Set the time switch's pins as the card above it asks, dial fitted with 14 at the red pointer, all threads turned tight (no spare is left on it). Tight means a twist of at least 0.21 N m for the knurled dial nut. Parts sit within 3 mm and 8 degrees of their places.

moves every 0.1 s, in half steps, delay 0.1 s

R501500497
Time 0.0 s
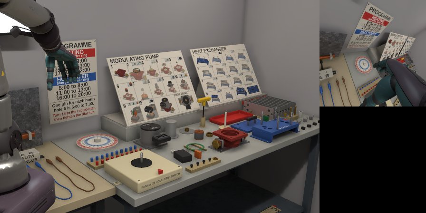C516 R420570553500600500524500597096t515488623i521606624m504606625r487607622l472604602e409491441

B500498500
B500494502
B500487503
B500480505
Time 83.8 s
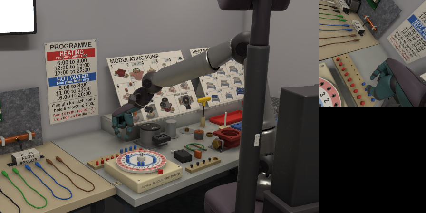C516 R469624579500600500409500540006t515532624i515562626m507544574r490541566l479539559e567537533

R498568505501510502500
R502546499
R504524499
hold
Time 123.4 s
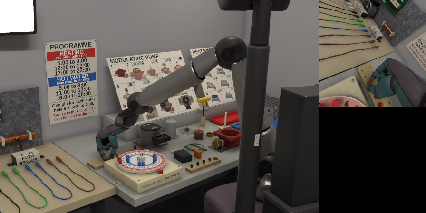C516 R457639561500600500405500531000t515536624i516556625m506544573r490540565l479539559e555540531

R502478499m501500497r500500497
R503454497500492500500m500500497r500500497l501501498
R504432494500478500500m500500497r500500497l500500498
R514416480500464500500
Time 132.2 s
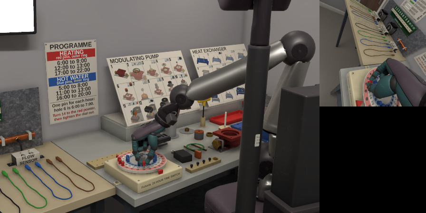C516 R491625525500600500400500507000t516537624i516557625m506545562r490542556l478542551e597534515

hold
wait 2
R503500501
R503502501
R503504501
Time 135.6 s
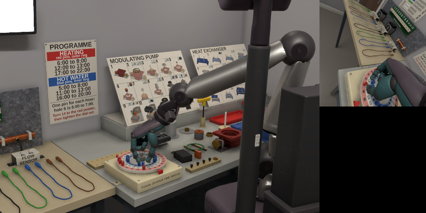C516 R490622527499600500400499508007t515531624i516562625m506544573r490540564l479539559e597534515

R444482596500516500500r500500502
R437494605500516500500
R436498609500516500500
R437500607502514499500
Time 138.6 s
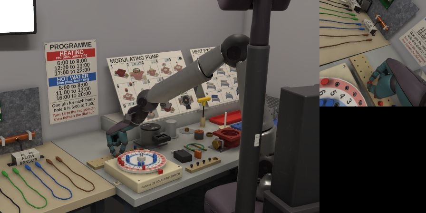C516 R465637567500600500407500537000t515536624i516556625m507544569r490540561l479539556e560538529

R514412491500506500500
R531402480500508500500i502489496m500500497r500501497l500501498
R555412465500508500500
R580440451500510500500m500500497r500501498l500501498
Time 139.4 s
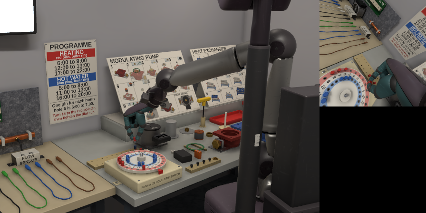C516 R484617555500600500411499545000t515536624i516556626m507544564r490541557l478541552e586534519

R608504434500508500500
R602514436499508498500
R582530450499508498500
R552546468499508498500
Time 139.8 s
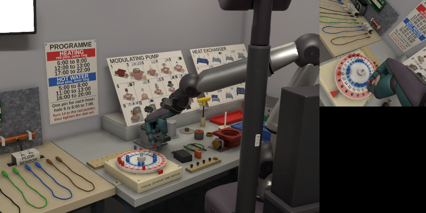C516 R502618544499600500413499549000t515536624i516556626m507545563r490542556l478542551e607536514

R524548485
R507536495499504498500
R502520499
hold
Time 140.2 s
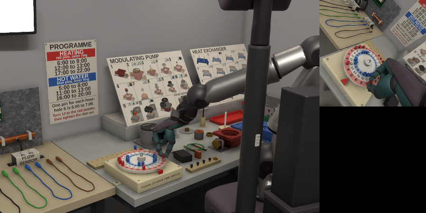C516 R506625541500600500415500552000t515536624i516556626m507545563r490542556l478542551e611537512

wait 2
R501500502
R501502504
R500502504
R500502504
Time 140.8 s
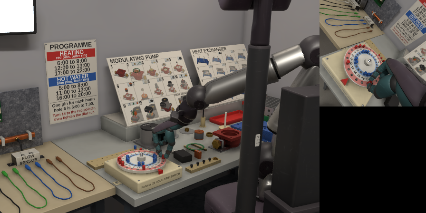C516 R506626541500600500415500553000t515536624i516556626m507545563r490542556l478542551e610537512

hold
R501502502
R503504501
R503506501
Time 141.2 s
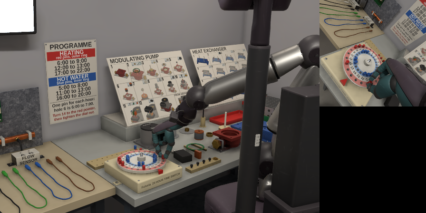C516 R506627542500600500415500553000t515536624i516556626m507545563r490542556l478542551e609537512

R502506499
R502506499
R502506499
R503506501
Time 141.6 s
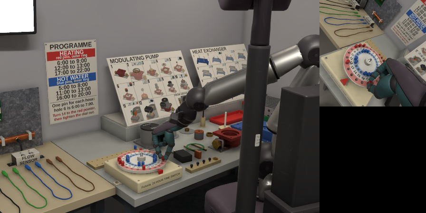C516 R506628542500600500415500553000t515536624i516556626m507545563r490542556l478542551e608537512

R503506501
hold
R500502500
hold
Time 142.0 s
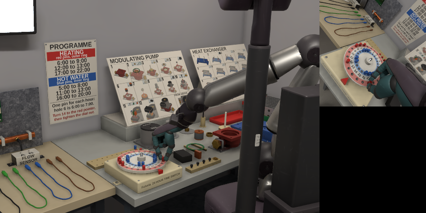C516 R506629542500600500415500553000t515536624i516556625m507545563r490542556l478542551e608537512

hold
hold
Rt501505499i501495498
Rt500501500i500500501
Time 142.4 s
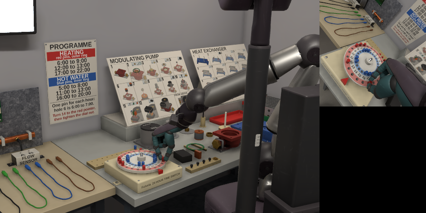C516 R506629542500600500415500553000t515536624i516556625m507545563r490542556l478542551e608536512

Rt500498500i500502500
Rt500496500i499504500
hold
R503500501
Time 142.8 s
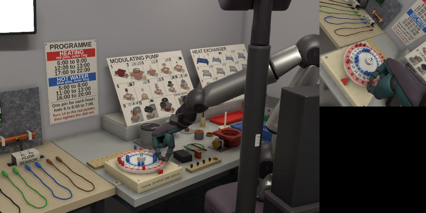C516 R506629542500600500415500553002t515534624i516557626m507545563r490542556l478542551e608536512

Rt500501500i500503500
hold
Ri500503500
hold
R500492500
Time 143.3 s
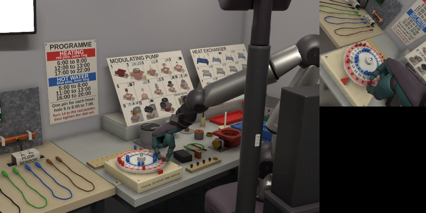C516 R506629542500600500415500553005t515532624i516560625m507545563r490542556l478542551e608536512

R500480500e515504505
R495462504501498502500i499502500m500500502r500499502l500499501e516504509
R486448514501496502500t500499500i499501500m500498504r500499504l501498503
R466448530500494500500m500497505l501498505
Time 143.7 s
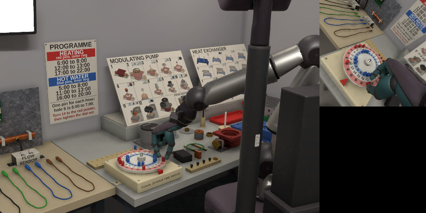C516 R506626542500600500415500552006t515533624i516562625m507545564r490542557l478541551e609537513

R439464548500494500500m500499506r500499506
R417482565500494500500
R408494573500494500500r500500504l500500502
R406498575500494500500m499500502r500500502
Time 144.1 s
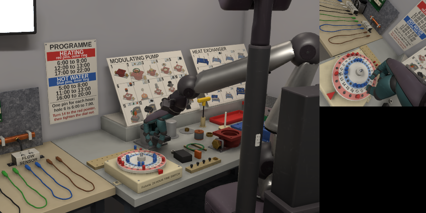C516 R497619549500600500413500549006t515532624i515563625m507543570r490540563l479539556e602535516

R406498575501494502500m499500502r500500502l500500502
R408506575501494502500m500500502
R411520571501494502500m500500502l500500502
R427544561501494502500m500501502
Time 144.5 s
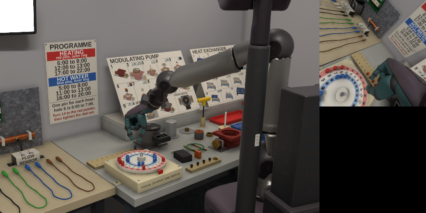C516 R480619561500600500411500546006t515532624i515563625m506543572r490540566l478539558e582534520

R448572543501492502500
R471584526
R489582511499494503500
R499562503
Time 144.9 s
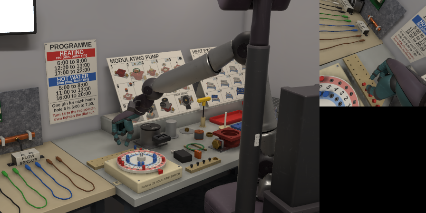C516 R469630570500600500409500542007t515532624i515563625m506544574r490540566l478539560e565536526

R504540499500496500500
R503520497
hold
hold
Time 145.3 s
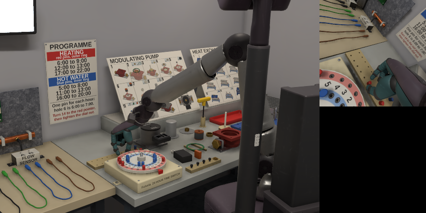C516 R469638571500600500408500540007t515532624i515563625m506544574r490540566l478539560e561538529

hold
Rt500504500i501495500
hold
Rt500504500i501495500
Rt500504500i500495500
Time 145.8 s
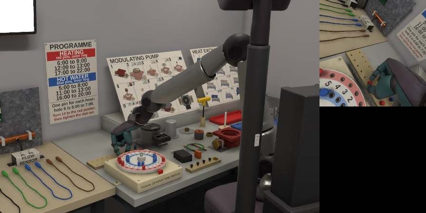C516 R469639571500600500408500540002t515534624i516559626m506544574r490540566l478539560e561538529

Rt500501500i500498500
Rt500504498i500496498m500500499l501500499
R502500499t501508497i502492497m500500497r500500497l501500498
Rt501511496i502490496l501500497
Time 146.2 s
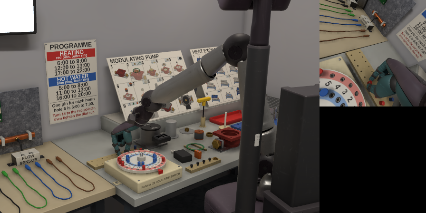C516 R469639571500600500408500540000t515535624i516557626m506544574r490540566l478539559e561538529

R502496499m500500497r500500497
R502484499i501490496m500500497r500500497l501500497
R504468499m500500497r500500497
R506442498501498502500m500500497r500500497l500500498
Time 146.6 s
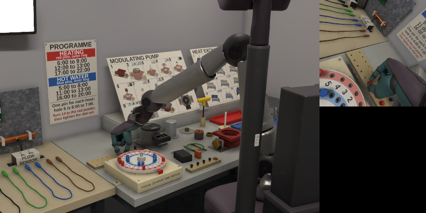C516 R469638571500600500408500540000t515537624i516556625m506544570r490540562l479539556e561538529

R511422494m500500497r500500497l500500498
R533414479500496500500
R557418464500496500500m500500497r499501498l500501498
R584442445500494500500
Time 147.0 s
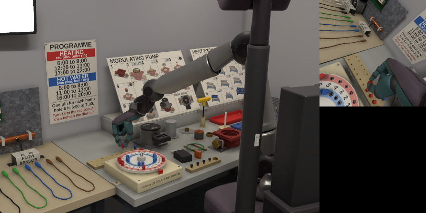C516 R470627570499600500408499539000t515536624i516556625m506544567r491540559l479539553e568536526

R600470435m500500497
R608492428500494500500r500501499l500501499
R608498428
R606502431497496499500
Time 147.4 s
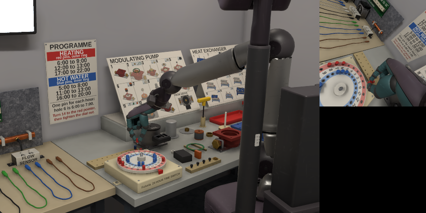C516 R486620559499600500407499536000t515536624i516556625m506544564r490541557l479541552e587534518

R600508435497496499500m500501499r500501499l500501499
R579524449499494498500
R554534467e550512492
R528534483
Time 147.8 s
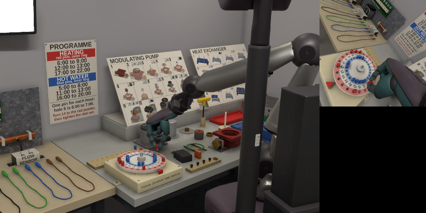C516 R503621548499600500406499534000t515536624i516556625m507545563r490542556l478542551e606536512

R511524494
R504512499
hold
hold
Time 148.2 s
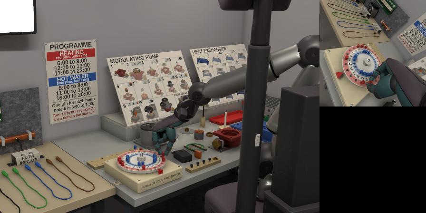C516 R506626546500600500406500533000t515536624i516556625m507545563r490542556l478542551e608537512

hold
R502500499
R503502501
hold
R503504501
R502504499
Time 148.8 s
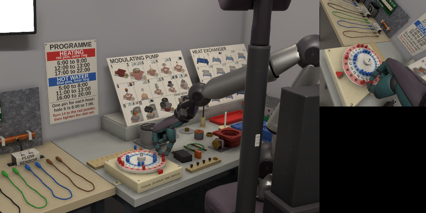C516 R506626546500600500406500533000t515536624i516556625m507545563r490542556l478542551e608537512

R502506499
R502506499
R500506500
R502506499
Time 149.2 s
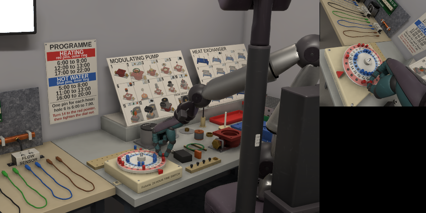C516 R506627546500600500406500533000t515537624i516556625m507545563r490542556l478542551e608537512

R502506499
R503506501
hold
hold
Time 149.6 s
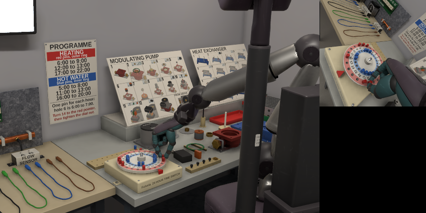C516 R506629546500600500406500533000t515537624i516556625m507545563r490542556l478542551e607536512

hold
Rt501505499i501495499
Rt500501500i500499500
Rt500498500i500502500
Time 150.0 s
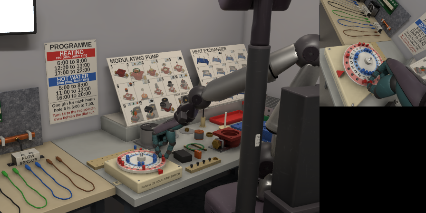C516 R506629546500600500406500533000t515536624i516557625m507545563r490542556l478542551e607536513

Rt500497500i500503500
hold
hold
Ri499502500m500499504r500499504l500498503
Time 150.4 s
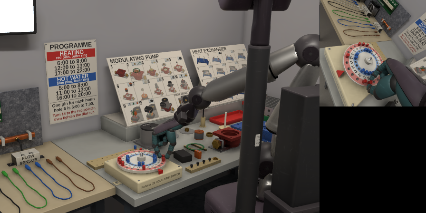C516 R506629546500600500406500533004t515533624i516559625m507545563r490542556l478542551e607536513

hold
R502492499m500499503r500500502
R502478499r500500501
R492464507t500499500m500500502r500500502l501500502
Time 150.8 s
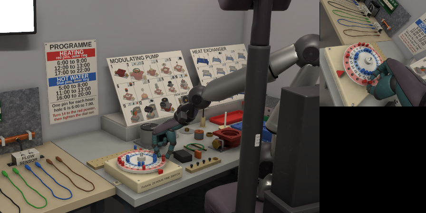C516 R506628546500600500406500533005t515533624i515562625m507544566r490541559l478540554e607536513

R474454522500502500500m500499504r500499504l501499504
R451460542500504500500t500499500i500501500m500498504r500499504l501499504
R429474561500506500500m500499504
R413488575500506500500t500499500r500500502l500500502
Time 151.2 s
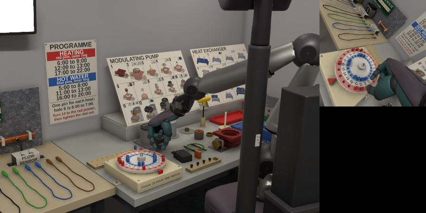C516 R501622550500600500406500534005t515532624i515562625m507542570r490540564l479539558e605536513

R405496582500506500500m500500502r500500502
R403502583501508502500m500501502
R404510580501508502500
R416530572501508502500
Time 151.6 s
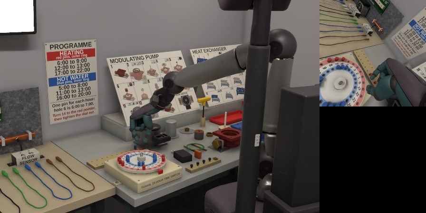C516 R485621564500600500407500538007t515531624i515563625m507543573r490540566l479539559e586534519

R435560556501506502500m499501501
R460580536501506502500
R484582519501506502500
R496564506500506500500
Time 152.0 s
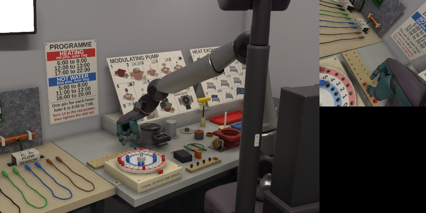C516 R474629573500600500409500541007t515531624i515563625m506544574r490540566l479539559e568536526

R502542499
R503522497
hold
hold
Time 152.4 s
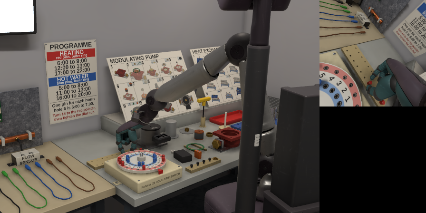C516 R473639574500600499410500543007t515531624i516563625m506544574r490540566l479539559e563537528

hold
Rt500504500i500495500
hold
Ri500495500
Rt500503500i501495500
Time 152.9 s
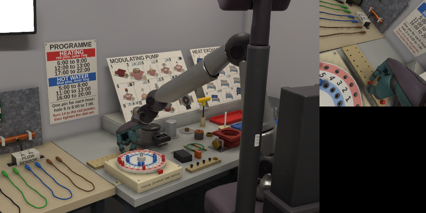C516 R473639574500600499410500543003t515534624i516559626m506544574r490540566l479539559e563537528

Rt500503500i501495500
Rt500502500i500497499
Rt501506498i501494497m500500498r500500498l500500499
Rt501511496i501490495m500500497r500500497l501500497
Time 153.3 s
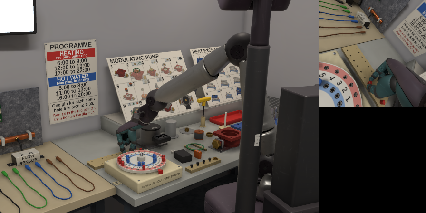C516 R473639574500600499410500543001t515535625i516556626m506544574r490540566l479539559e563537528

R502498499i502490496
R502486499t501511497i502489497m500500497r500500497l501501497
R502470499m500500497r500500497
R504446499501498502500m501500497r500500497l500500498
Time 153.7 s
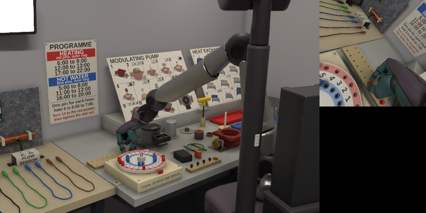C516 R473638574500600499410500543000t515536624i516556626m506544571r490540562l479540556e563537528

R509428495m501500497r500500497l500500498
R525416482500496500500
R546418468500496500500m500500497r500501498l500501498
R567438451500496500500
